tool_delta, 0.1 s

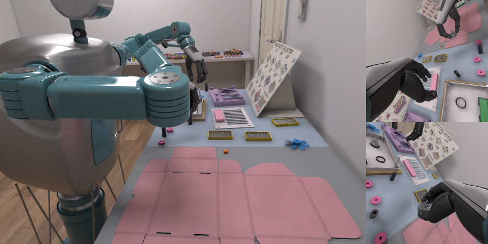R -12 297 803, 0 100 -1, 93 0 37, 20, tips 15 27 124, 24 62 125, 6 62 125. L 39 251 1053, 0 100 -1, -62 1 78, 36, tips 15 -21 124, 24 -73 125, 6 -72 125. Base. Camera 418, -2 39 92, 100 6 0

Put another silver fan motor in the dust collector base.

R524497498500501497485t501517495i499492498m500492496 L500500500500500500499t500500500i500500500m500500500 B500500500
